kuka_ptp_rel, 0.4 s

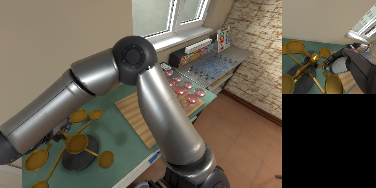R joints 135 4 65 107 -86 -82 148, 448 78 307, 22 17 -96, 67 -74 2, 2, tips 12 32 105, 16 48 105, 2 45 106, -11 42 102. Torso joints 801. Base. Head -37 46. Camera 115 -48 695, 56 -42 -72, -60 -80 0

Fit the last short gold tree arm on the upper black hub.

PTP_REL {A1 -0.67, A2 0.22, A3 -0.51, A4 -0.71, A5 -0.76, A6 1.55, A7 -0.25}
GRIP(0.0)
